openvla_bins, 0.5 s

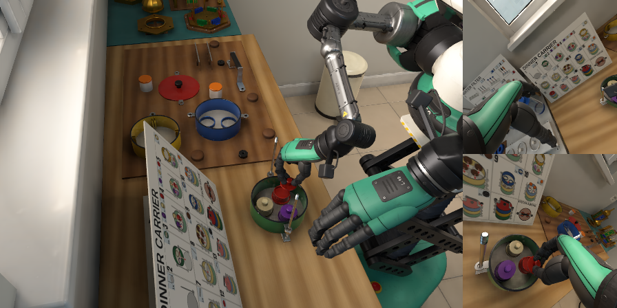R 143 63 903, -3 68 73, -87 -38 32, 7, tips 15 35 124, 24 57 125, 6 57 125, -10 43 56, -22 41 51. L 184 112 562, -2 67 74, 98 -12 14, 96, tips 15 12 123, 21 -106 124, 4 -106 125, -13 -107 122, -28 -104 102. Base. Camera 802, 2 -67 -74

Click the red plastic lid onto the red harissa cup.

119 138 146 164 122 134 0 128 128 128 128 128 128 128 128 128 128 128 128 128 128 128 128 128 128 128 128 128 255 128 128 128 128 128 128 128 128 128 128 128 128 128 128 128 128 128 128
